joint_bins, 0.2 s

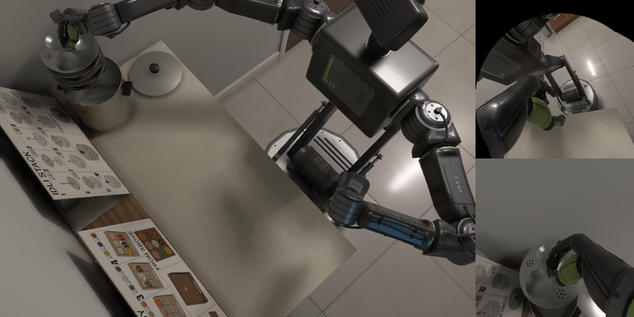R joints 109 48 -93 51 -134 90 -65, 619 -589 358, 52 -17 -84, -31 -95 1, 22, tips 14 28 124, 25 64 126, 5 65 125, -10 43 56, -22 42 51. L joints 100 57 -85 113 136 -108 -98, 302 228 248, 2 0 -100, 96 27 2, 29, tips 15 -16 124, 15 -77 126, 6 -43 74, -10 -40 66, -22 -39 59. Torso joints 419. Base. Camera 761 267 1349, -26 -27 -93, -76 65 2

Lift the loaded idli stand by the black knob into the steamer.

128 128 128 128 128 128 128 17 128 128 128 128 128 128 128 128 128 128 128 128 128 128 128 128 128 128 128 128 128 128 76 128 128 128 128 128 128 128 128 128 128 128 128 128 128 128 128 128 128 128
